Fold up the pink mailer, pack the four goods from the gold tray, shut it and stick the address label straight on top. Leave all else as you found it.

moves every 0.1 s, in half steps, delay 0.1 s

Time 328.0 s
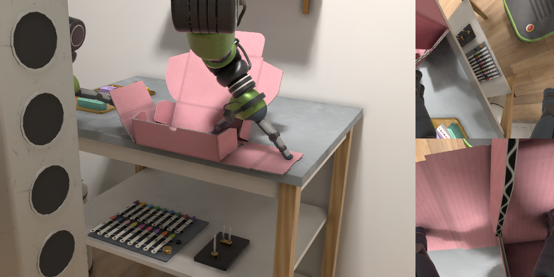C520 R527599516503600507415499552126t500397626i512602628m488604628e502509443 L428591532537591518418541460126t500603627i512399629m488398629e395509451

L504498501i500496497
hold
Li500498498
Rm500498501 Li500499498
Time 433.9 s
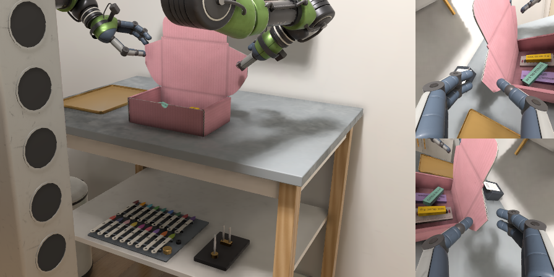C520 R529553564464543583565448555041t500470645i512529647m488529647e498510468 L457553604588544516490552415042t500530645i512471647m488471647e391510526

R486522504 L511522491
hold
hold
R498500499
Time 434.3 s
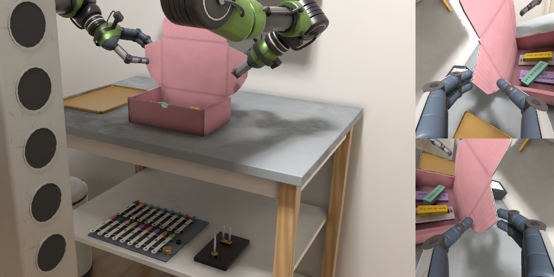C520 R527557565463543582565448556041t500470645i512529647m488529647e498510469 L459557603588544516490552415042t500530645i512471647m488471647e392510525

hold
Rt500504500i500495500m500496500 Lt500496500i500504500m500504500
Rt500505500m500495500 L499498498t500495500i500505500m500505500
Rt500505500i500495500m500495500 Li500505500m500505500
Rt500505500i500495500m500495500 Lt500495500i500505500m500505500
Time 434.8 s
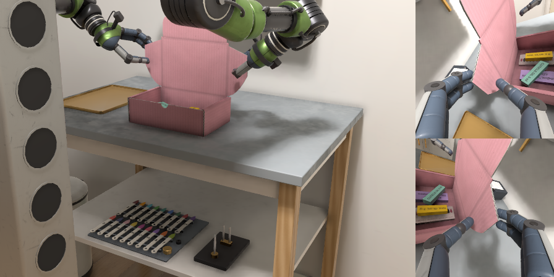C520 R527557566463543582565448556036t500473645i512526647m488526647e498510469 L459557603588544516490552415037t500527645i512474647m488474647e392510525

Rt500505500i500495500m500495500 Lt500495500i500505500m500505500
Rt500505500i500495500m500495500 Lt500495500i500505500m500505500
Rt500505500i500495500m500495500 Lt500495500i500505500m500505500
Rt500505500i500494500m500495500 Lt500495500i500505500m500505500
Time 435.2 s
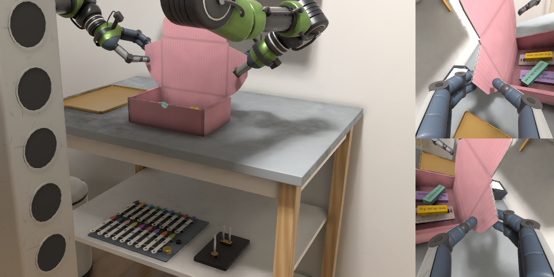C520 R527557566463543582565448556025t500479645i512520647m488521647e498510469 L459557603588544516490552415025t500522645i512479647m488479647e392510525

Rt500505500i500494500m500495500 Lt500495500i500505500m500505500
Rt500505500i500494500m500495500 Lt500495500i500505500m500505500
Rt500505500i500500499m500495500 Lt500495500i500505500m500505500
Rt500505500m500495500 Lt500495500i500505500m500505500
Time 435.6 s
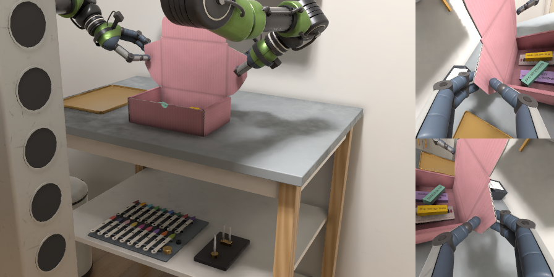C520 R527557566463543582565448556013t500485645i512515647m488515647e498510469 L459557603588544516490552415014t500516645i512485647m488485647e392510525

Rt500505500m500495500 Lt500495500i500505500m500505500
Rt500505500i500501500m500495500 Lt500495500i500506500m500505500
Rt500505500m500495500 Lt500501500i500500499m500506500
Rt500501500m500495500 Li500500499m500506500
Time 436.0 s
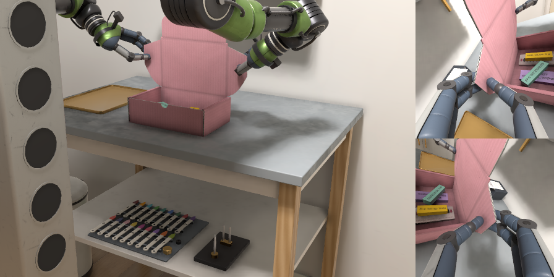C520 R527557566463543582565448556006t500490646i512516646m488510647e498510469 L459557603588544516490552415005t500511646i512488648m488490647e392510525

Rt500505497i500496499m500496498 Lt500493497i500507497m500504498
Rt500511494i500492497m500491495 Lt500486494i500512496m500506496
Rt500516491i500488495m500488493 Lt500482492i500515494m500509494
Rt500514493i500489496
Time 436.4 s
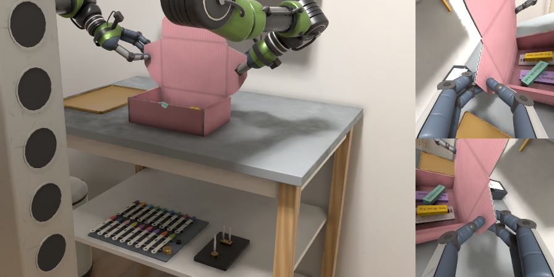C520 R527557566463543582564448556002t500493645i512515646m488508647e498510469 L459557603588544516490552415002t500510645i512489647m488494646e392510525

Lt500486493m500510495
Rm500488495
Ri500491497
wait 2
R493498488500502500500 L495498488
R484500477499504502500 L493500475498498499500
